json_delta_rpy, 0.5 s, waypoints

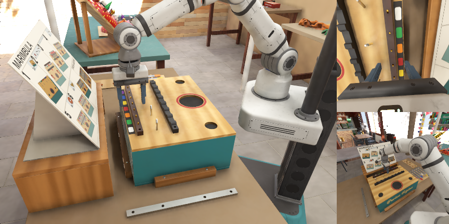R 523 440 177, -1 0 -100, 82 57 -1, 66. Base. Camera 153 1104 609, 28 -80 -53, -94 -34 1

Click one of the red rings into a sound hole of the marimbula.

{"arm": {"position": {"x": 11.3, "y": -23.3, "z": 117.7}, "rotation": {"roll": 0.0, "pitch": -0.1, "yaw": -1.8}}}
